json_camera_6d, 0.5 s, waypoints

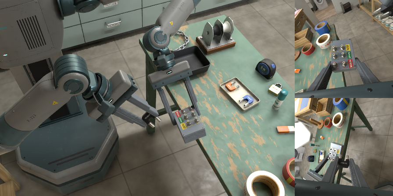R 1 52 805, 63 39 67, -70 65 28, 34. L 121 59 938, 36 92 12, -93 37 1, 70. Camera 905, 0 -60 -80
{"right": {"position": [0.001, 0.052, 0.805], "rotation": [0.328, 0.647, -0.688, -0.704, 0.654, 0.279], "gripper": 0.034}, "left": {"position": [0.121, 0.059, 0.938], "rotation": [0.036, 0.115, -0.993, -0.930, 0.366, 0.008], "gripper": 0.070}}

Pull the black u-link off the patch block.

{"right": {"position": [0.068, 0.042, 0.861], "rotation": [0.557, 0.134, -0.820, -0.393, 0.912, -0.118], "gripper": 0.000}, "left": {"position": [0.180, -0.006, 1.038], "rotation": [0.523, 0.042, -0.851, -0.704, 0.585, -0.403], "gripper": 0.060}}
